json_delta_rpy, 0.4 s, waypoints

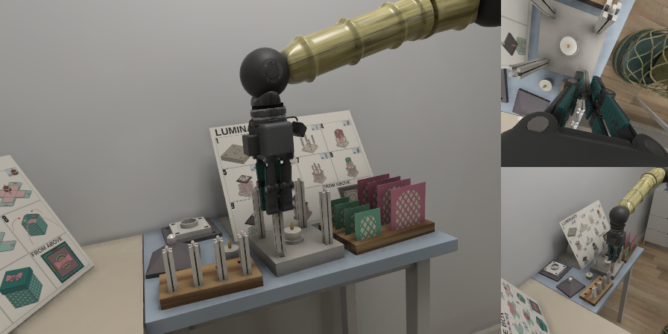R 598 117 140, 0 0 -100, -100 1 0, 15. Camera 30 365 335, 92 -33 -20, -36 -93 -10

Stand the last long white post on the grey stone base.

{"arm": {"position": {"x": 0.1, "y": -0.1, "z": -6.3}, "rotation": {"roll": 0.0, "pitch": -0.1, "yaw": 0.0}, "grip": 0.06}}
